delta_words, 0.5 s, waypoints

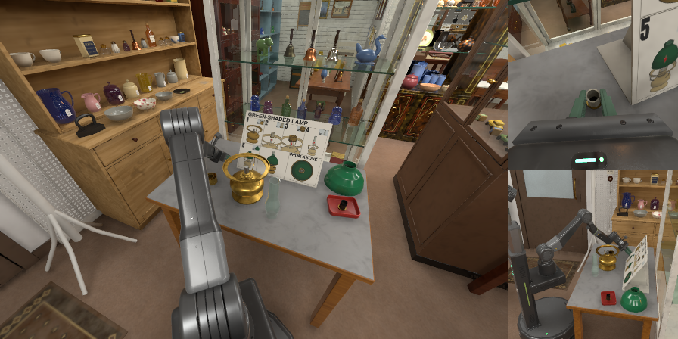R -144 610 874, 48 64 59, 78 0 -63, 25. Camera 644, 0 62 78, 100 0 0

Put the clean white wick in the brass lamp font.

R right 7 up 72 near 10 tipaway 0 close 10
